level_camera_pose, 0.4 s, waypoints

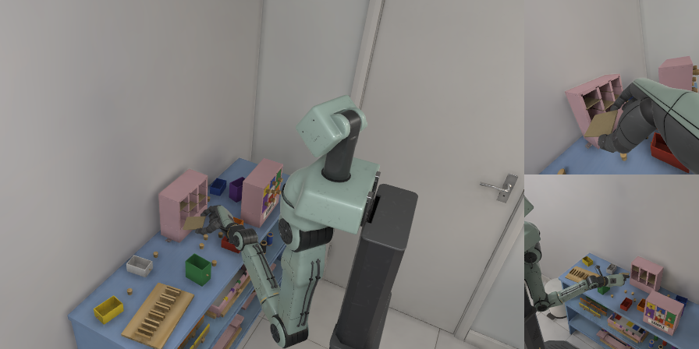R -140 1213 1393, -77 58 27, 15 -25 96, 37, tips 19 18 149, 20 94 150, 8 54 75, -14 51 67. Base. Camera 1375, 4 57 82, 100 -8 0
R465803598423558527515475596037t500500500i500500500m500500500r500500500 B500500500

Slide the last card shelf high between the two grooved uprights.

R472802624417534543546499589022t501516498i502484498
